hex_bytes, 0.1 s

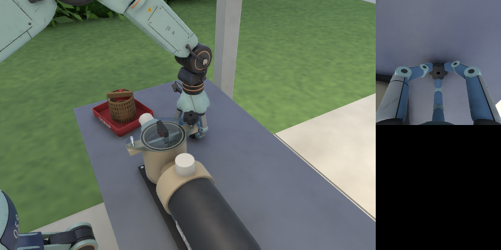R 7 557 660, -1 100 0, 99 1 12, 26, tips 0 -20 146, 18 10 146, -20 11 146. Base. Camera 1248, -1 63 78, 100 2 0

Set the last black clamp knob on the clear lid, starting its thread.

8008007B3800800800EA7800800800800800800800800800800800800
